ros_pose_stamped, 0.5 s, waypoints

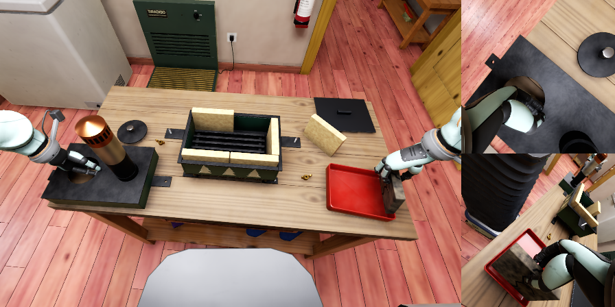R 337 -400 122, -8 -34 -94, 21 91 -35, 14, tips 13 25 104, 20 52 105, 5 52 105. L 398 366 60, -9 -83 -55, -4 -55 83, 0, tips 14 -42 99, 21 -51 107, 7 -50 108. Base. Camera 118 0 599, 52 -1 -85, -1 -100 0
right_pose: {position: {x: 0.3368, y: -0.3996, z: 0.1222}, orientation: {x: -0.111, y: -0.978, z: 0.177, w: 0.022}}
right_gripper: {position: 0.0138}
right_thumb: {thumb_x: 0.0128, thumb_y: 0.0255, thumb_z: 0.1044}
right_index: {index_x: 0.0205, index_y: 0.0516, index_z: 0.1053}
right_middle: {middle_x: 0.0050, middle_y: 0.0521, middle_z: 0.1050}
left_pose: {position: {x: 0.3976, y: 0.3660, z: 0.0597}, orientation: {x: 0.880, y: -0.039, z: -0.029, w: 0.473}}
left_gripper: {position: 0.0000}
left_thumb: {thumb_x: 0.0144, thumb_y: -0.0416, thumb_z: 0.0994}
left_index: {index_x: 0.0205, index_y: -0.0511, index_z: 0.1066}
left_middle: {middle_x: 0.0066, middle_y: -0.0499, middle_z: 0.1081}
base: {forward: 0.0000, left: 0.0000, turn_left: 0.000}

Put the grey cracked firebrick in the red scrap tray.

right_pose: {position: {x: 0.3363, y: -0.3992, z: 0.0887}, orientation: {x: -0.113, y: -0.977, z: 0.178, w: 0.021}}
right_gripper: {position: 0.0000}
right_thumb: {thumb_x: 0.0127, thumb_y: 0.0274, thumb_z: 0.1035}
right_index: {index_x: 0.0199, index_y: 0.0511, index_z: 0.1048}
right_middle: {middle_x: 0.0050, middle_y: 0.0516, middle_z: 0.1045}
left_pose: {position: {x: 0.3976, y: 0.3671, z: 0.0612}, orientation: {x: 0.880, y: -0.039, z: -0.028, w: 0.473}}
left_gripper: {position: 0.0006}
left_thumb: {thumb_x: 0.0153, thumb_y: -0.0463, thumb_z: 0.0977}
left_index: {index_x: 0.0187, index_y: -0.0404, index_z: 0.1035}
left_middle: {middle_x: 0.0054, middle_y: -0.0408, middle_z: 0.1039}
base: {forward: 0.0000, left: 0.0002, turn_left: 0.000}
